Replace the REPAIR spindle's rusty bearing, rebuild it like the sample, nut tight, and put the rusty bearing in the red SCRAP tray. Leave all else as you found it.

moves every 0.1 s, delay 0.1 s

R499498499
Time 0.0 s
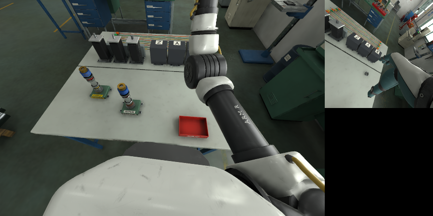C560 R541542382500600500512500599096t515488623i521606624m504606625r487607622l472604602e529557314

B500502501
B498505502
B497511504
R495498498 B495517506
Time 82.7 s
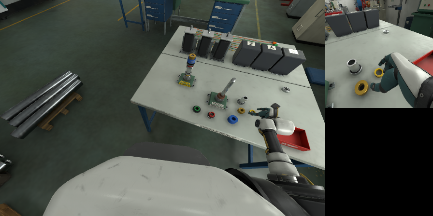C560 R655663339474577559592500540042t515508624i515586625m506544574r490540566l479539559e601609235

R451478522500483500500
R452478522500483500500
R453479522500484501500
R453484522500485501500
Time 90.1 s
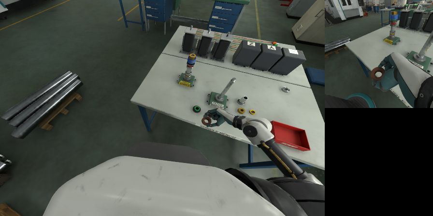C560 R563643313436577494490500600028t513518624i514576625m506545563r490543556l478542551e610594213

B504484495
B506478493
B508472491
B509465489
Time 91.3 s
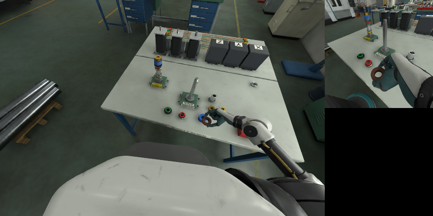C560 R563643313436577494490500600028t513518624i514576625m506545563r490543556l478542551e611594213

B515439480
B515440481
B515440481
B515443481
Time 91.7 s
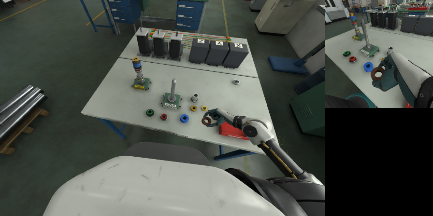C560 R563643313436577494490500600028t513518624i514576625m506545563r490543556l478542551e610594213

B514445482
B513449484
B512453485
B511457486
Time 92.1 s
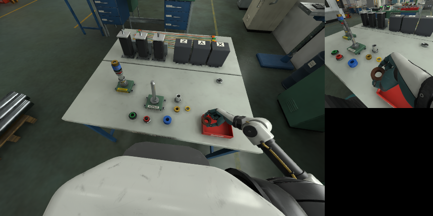C560 R562643313436577494490500600028t513518624i514576625m506545563r490543556l478542551e609595213

B509463488
B508468490
B507474492
B506480493
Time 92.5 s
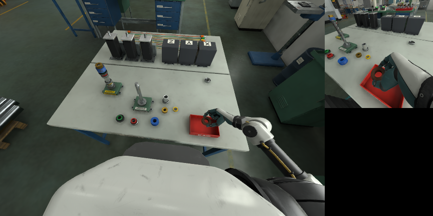C560 R562643313436577494490500600028t513518624i514576625m506545563r490543556l478542551e609595213

B504487495
B502493498
hold
hold
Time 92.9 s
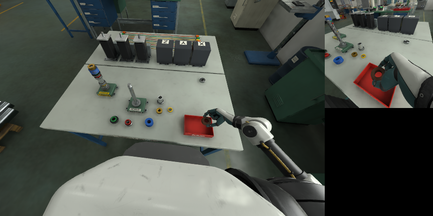C560 R562643313436577494490500600028t513518624i514576625m506545563r490543556l478542551e609595213

hold
hold
hold
R496503502
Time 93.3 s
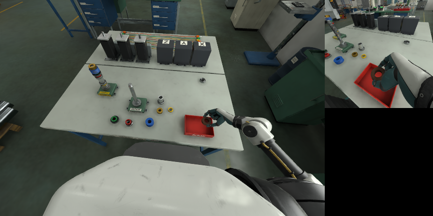C560 R563643313436577494490500600028t513518624i514576625m506545563r490543556l478542551e611595213

R491507502
R483516503
R478524503499501500500
R478531503
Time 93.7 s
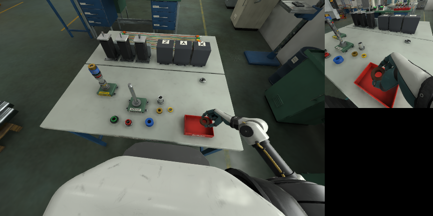C560 R560646313436577494490500600028t513518624i514576625m506545563r490543556l478542551e603603212

R483535503
R489536502
R494534501
R498527500
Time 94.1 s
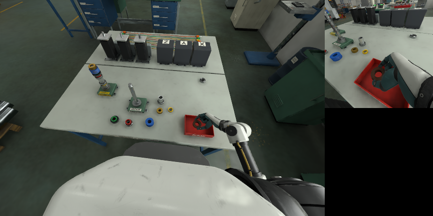C560 R553660314436576494491500600028t513518624i514576625m506545563r490543556l478542551e584619213

R500518501
R500512501
R499509501t503533490i505467490
Rt501512498i502488498
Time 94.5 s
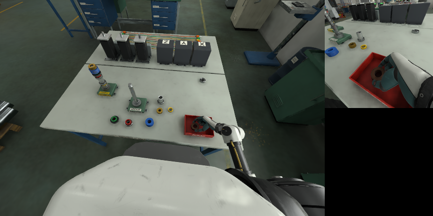C560 R553669314436576494491500600028t513518624i514576625m506545563r490543556l478542551e578623214

Rt500499500i500501500
Rt499497500i500504500
Rt499496500i500505500
Rt500490499i501510500m500499505r500498504l501498503
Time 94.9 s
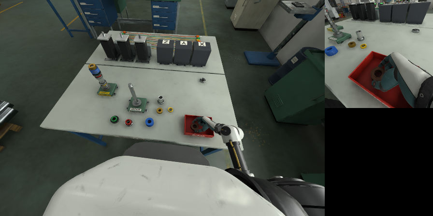C560 R553670314436576494491500600032t514515625i514578625m506545563r490543556l478542551e577623214

Rt501493500i501507500m500498507l500499503
R499499500t501496500i501502500m500499508r500498507l501498506
Rt501501500i501498500m500500506r500500504l500499503
R499498500t501503500m500500504r500500503l501498504
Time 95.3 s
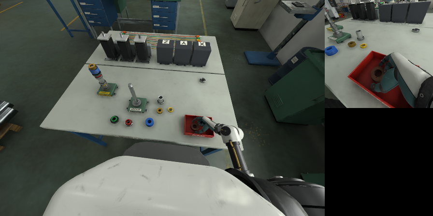C560 R553671314436576494491500600042t514507624i515586625m506543569r490541560l478541554e577623214

R499497501m500500503r500500502l501499503
R499497501i500499500r500500502
Rr500500502l500500502
Rr500500502
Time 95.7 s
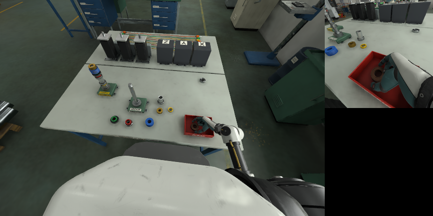C560 R553670314436576494491500600039t515510624i515584625m506543574r490541564l479539558e577623214

hold
Rr500499501
R499495500
R499489500
R500478502500501500500
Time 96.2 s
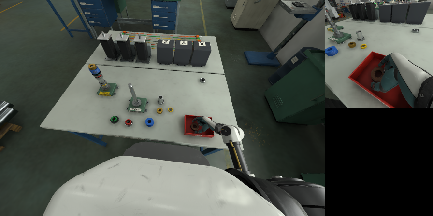C560 R553669314436576494491500600038t515510624i515583625m506543574r490540566l479539559e578623214

R501467504
R503459511500503500500t500496500i500503500
R507459521500507500500
R511465533500511500500t500497500i500503500
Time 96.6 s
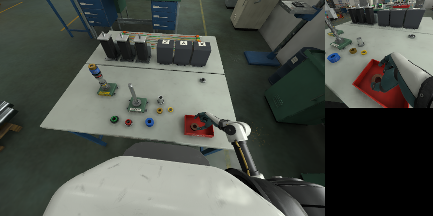C560 R554656317436577496494500600040t515509624i515585625m506543574r490540566l479539559e583620214

R515473543500513500500
R516479548500515500500
R517481549500516500500
R517481549500516500500
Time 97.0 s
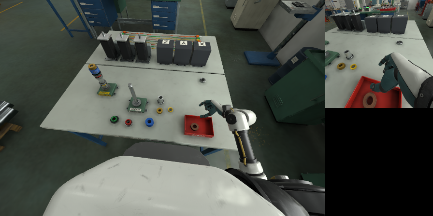C560 R560646334436576508513500599043t515507624i515586625m506543574r490540566l479539559e583622224

R518481549500516499500
R517482548500516499500
R517481548500516499500
R517481548501515500500
